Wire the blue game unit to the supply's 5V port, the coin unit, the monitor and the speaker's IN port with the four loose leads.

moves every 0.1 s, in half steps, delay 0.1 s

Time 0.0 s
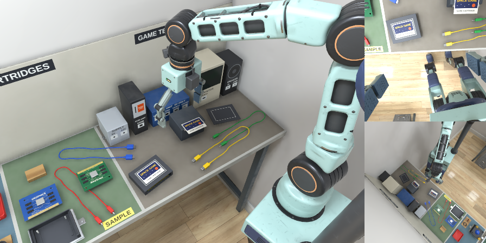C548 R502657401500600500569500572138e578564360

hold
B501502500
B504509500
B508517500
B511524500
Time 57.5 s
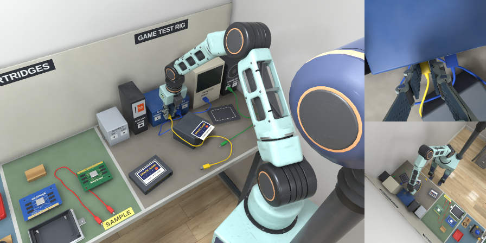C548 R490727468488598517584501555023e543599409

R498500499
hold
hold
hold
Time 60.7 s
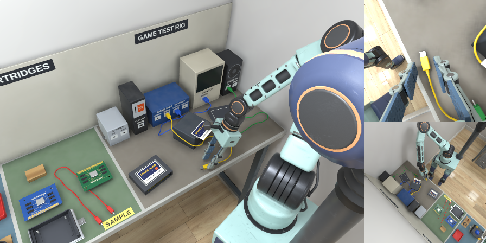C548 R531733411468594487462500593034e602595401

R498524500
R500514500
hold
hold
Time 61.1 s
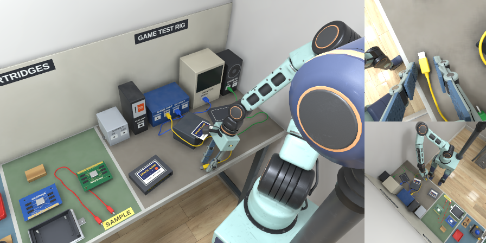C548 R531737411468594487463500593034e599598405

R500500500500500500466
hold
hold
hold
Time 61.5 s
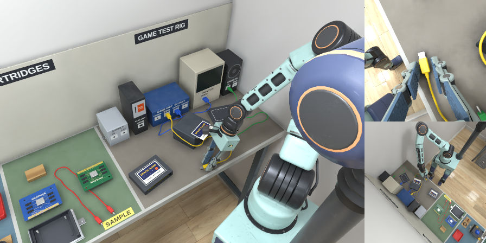C548 R531737411468594487463500593019e599598405

hold
hold
hold
hold
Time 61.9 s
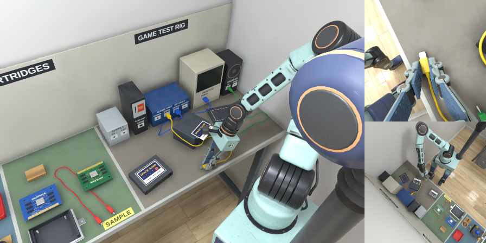C548 R531737411468594487463500593015e599598405

R500476500
R500450500
R500436500
R500428502
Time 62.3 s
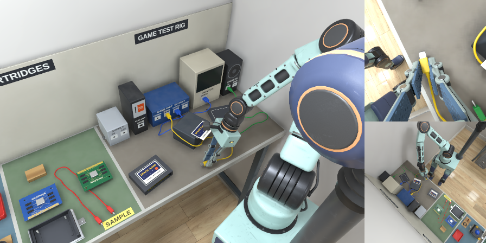C548 R531730411469594488463500593015e601594401

R502412510498496500500
R504396516498494500500
R498388517
R486390510499502502500e518472438
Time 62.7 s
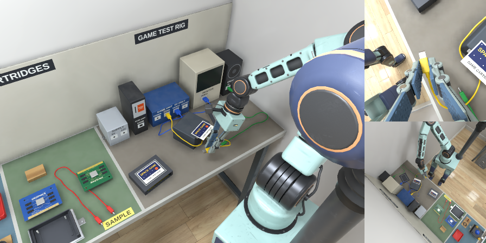C548 R532709414469594487461500592015e607587387

R450422489499518502500
R415456471499536502500
R393492458500546500500
R394516460500548500500
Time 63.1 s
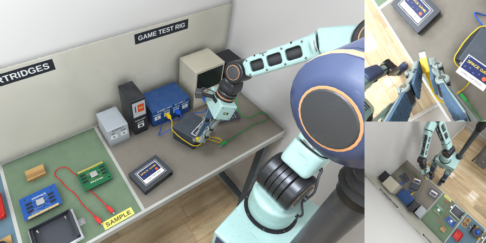C548 R519695411467594493478500598015e602578376

R407524481500548502500e398474504
R421524504500546502500e414488512
R431522514500544502500e417496514
R435522528502544501500e417500514
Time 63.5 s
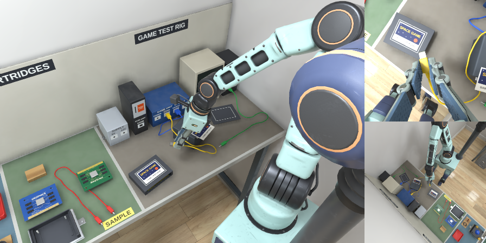C548 R499700407466594504513501599015e580571376

R440524541502544501500e417504516
R443524546502544501500e415510516
R441526555502548501500e412516517
R437528564502552501500e405522514
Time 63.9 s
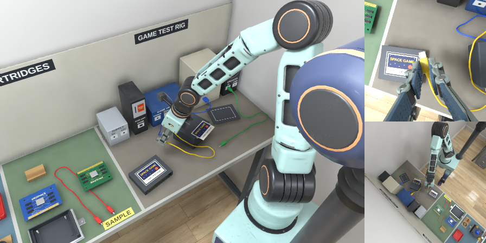C548 R486706416469594515545501589015e562572381

R436528575502554500500e402530513
R436526585502554500500e406538518
R447530580502544501500
R460538567502532501500
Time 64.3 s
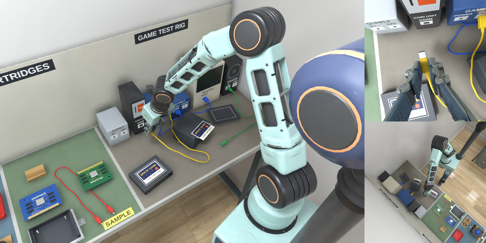C548 R472712432477594525576501565015e542579386

R476550547502520501500
R487558530
R491550521502502500500
R492530516
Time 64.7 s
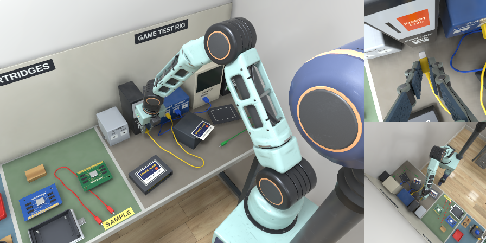C548 R467724442480594528583501555015e529589391

R493514512
hold
hold
hold
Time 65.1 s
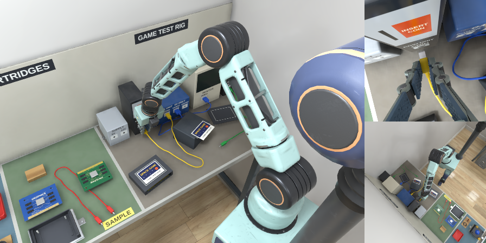C548 R466727444480594529583500555015e526592393

R498500507498500500500
R497502513
R493502514498500500500
R491500513
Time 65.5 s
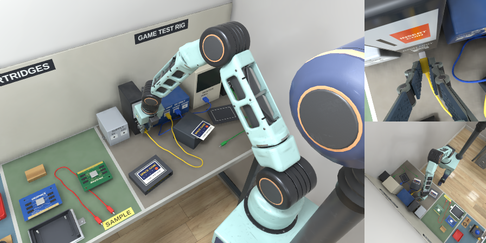C548 R465727445480594528583501555015e527593395

R488498517
R485498524503502503500
R480498529
R480498529505500503500
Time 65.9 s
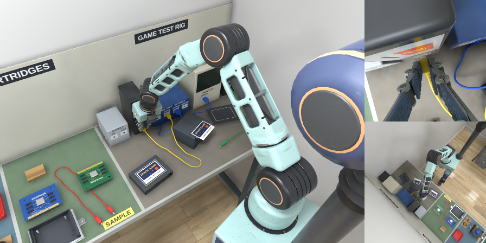C548 R464727448481594527584501555015e527595397

R481498531
R485496522
R490498517
R494498510503500503500
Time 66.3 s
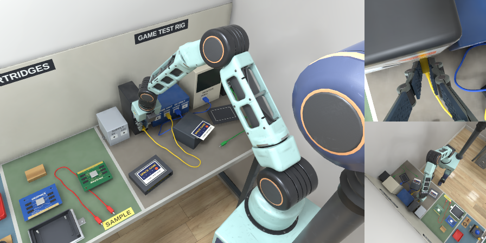C548 R463727449481594527583501555015e527597398

R499498502
R501500498
R501500498
R501498498500502500500
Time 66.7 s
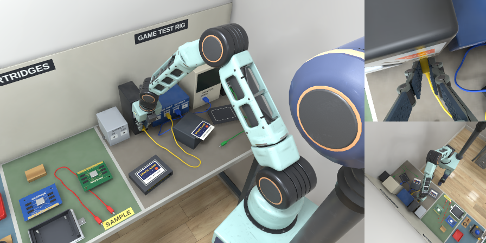C548 R463727449480594528583501555015e527595397

hold
hold
R502500500
R500500500500500500513
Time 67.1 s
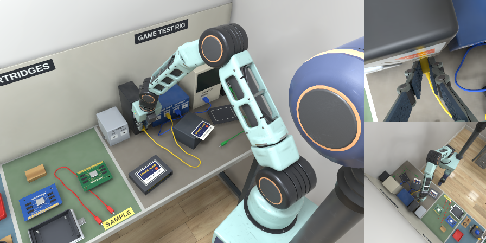C548 R463727449480594528584501555015e527595397

hold
hold
hold
hold
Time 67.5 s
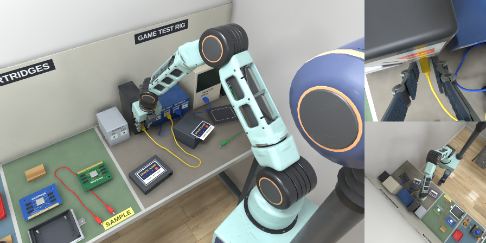C548 R463727449480594528584501555028e527596397

hold
R504474493
R508448484500498500500
R509436469500488500500
R502442458500474500500
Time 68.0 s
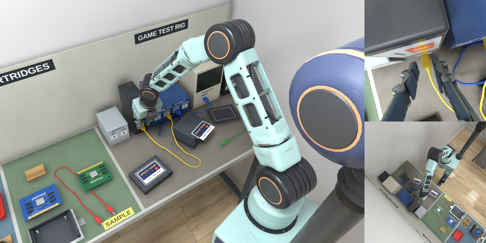C548 R464719446480594528583501556028e530591395

R490466451500456498500e551482508
R481492445500442498500
R474502444498436499500
R472502443498436500500
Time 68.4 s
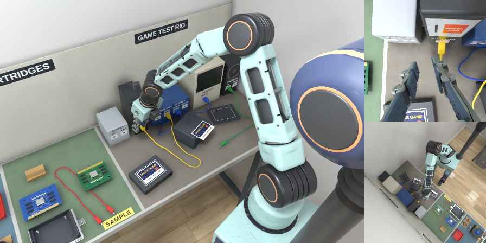C548 R461713435472594519557500582028e540587395

R474502442498436500500
R476502442498434500500
R476500444498434500500
R476502442500436500500
